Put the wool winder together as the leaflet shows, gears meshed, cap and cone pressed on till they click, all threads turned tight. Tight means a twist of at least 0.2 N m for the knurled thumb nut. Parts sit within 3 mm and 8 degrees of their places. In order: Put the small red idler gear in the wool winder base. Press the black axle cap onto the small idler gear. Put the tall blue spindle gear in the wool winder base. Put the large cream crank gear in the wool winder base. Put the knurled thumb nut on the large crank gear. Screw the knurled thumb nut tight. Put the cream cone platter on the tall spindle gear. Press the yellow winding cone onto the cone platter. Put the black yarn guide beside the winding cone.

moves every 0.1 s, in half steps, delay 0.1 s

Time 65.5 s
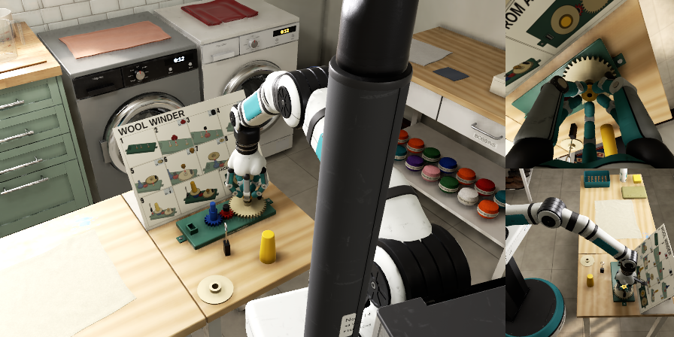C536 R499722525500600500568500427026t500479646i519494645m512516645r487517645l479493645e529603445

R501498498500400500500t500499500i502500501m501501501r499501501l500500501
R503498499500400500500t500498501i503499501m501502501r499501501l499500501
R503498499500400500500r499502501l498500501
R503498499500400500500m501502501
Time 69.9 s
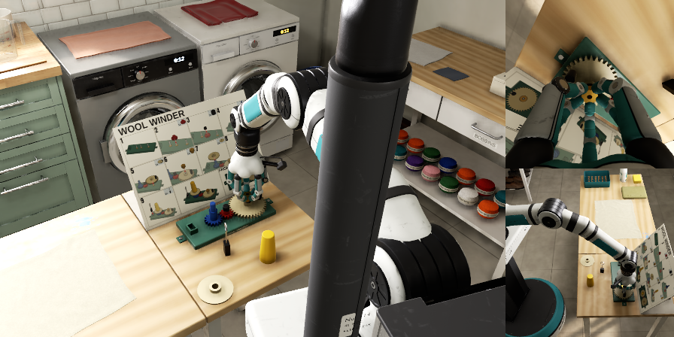C536 R499723525500600500402500482020t500482645i518494645m511514646r490514645l482495646e529604445

R503496499500602500500
R503496499500602500500
R503496499500604500500
R503496499499604502500
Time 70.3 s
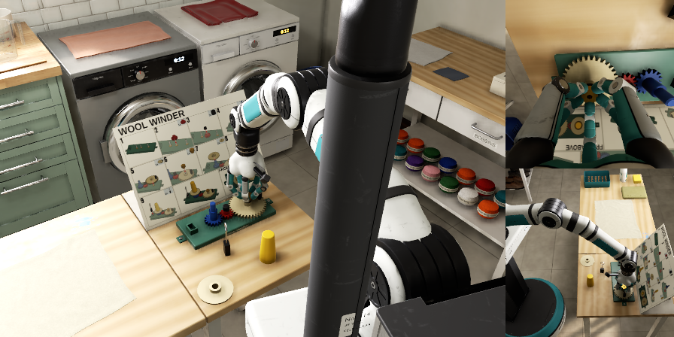C536 R499723525500600500418500557020t500482645i518494645m511514646r490514645l482495646e529604445

R503496499499602502500
R503496499500602500500
R503496499500602500500m487488490
R503496499500604500500
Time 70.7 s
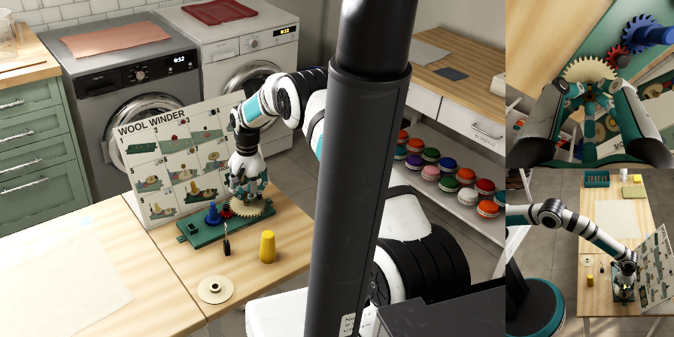C536 R499724525500600500483500599020t500482646i518494645m511514646r490514645l482495646e529604445

R503496499500604500500
R503496499500602500500
R503496499499602502500
R503496499502604501500
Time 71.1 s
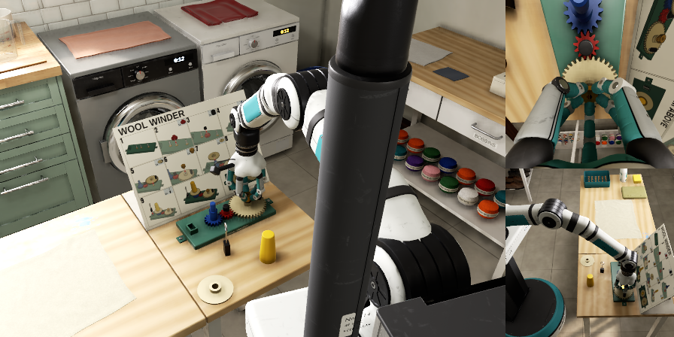C536 R499724525500600500558500581020t500482646i517494645m511514646r489514645l482495646e529604445

R503496499500604500500
R501496498500602500500
R501496498500602500500
R501496498502602501500i486503492r509489492l517503490
